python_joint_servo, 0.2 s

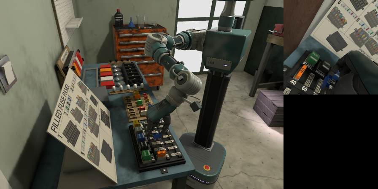R joints 96 12 -103 70 62 -88 101, 679 -22 92, 0 -1 -100, 76 -65 0, 13, tips 15 27 124, 15 65 125, 7 45 63, -10 43 56, -22 42 50. Torso joints 642. Camera 1115 226 556, -70 -51 -51, -59 81 0
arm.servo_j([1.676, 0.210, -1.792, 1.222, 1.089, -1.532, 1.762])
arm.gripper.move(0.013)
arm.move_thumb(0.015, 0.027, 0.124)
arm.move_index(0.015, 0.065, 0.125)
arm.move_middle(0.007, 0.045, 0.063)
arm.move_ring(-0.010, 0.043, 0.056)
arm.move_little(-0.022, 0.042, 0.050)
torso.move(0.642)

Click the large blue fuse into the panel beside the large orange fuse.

arm.servo_j([1.647, 0.134, -1.788, 1.098, 1.074, -1.501, 1.729])
arm.gripper.move(0.000)
arm.move_thumb(0.017, 0.049, 0.117)
arm.move_index(0.019, 0.045, 0.118)
arm.move_ring(-0.011, 0.043, 0.056)
arm.move_little(-0.021, 0.041, 0.051)
